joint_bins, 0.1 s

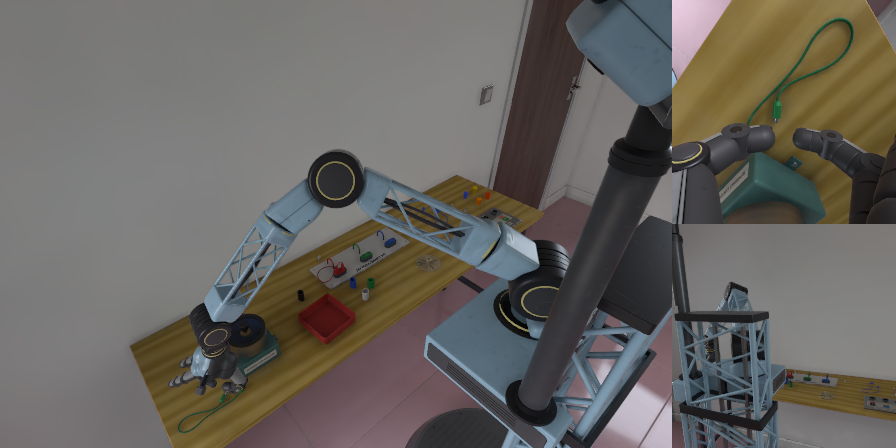R joints -36 60 26 86 -44 36 44, 552 627 53, 12 10 -99, 76 63 15, 17, tips 0 -21 158, 30 123 159, 0 19 160, -30 125 157. Torso joints 586. Base. Camera -171 717 1051, 65 -48 -59, -62 -79 -5

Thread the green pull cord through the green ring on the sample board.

127 129 127 128 128 127 129 27 128 128 128 128 128 128 128 128 128 128 128 128 128 128 128 128
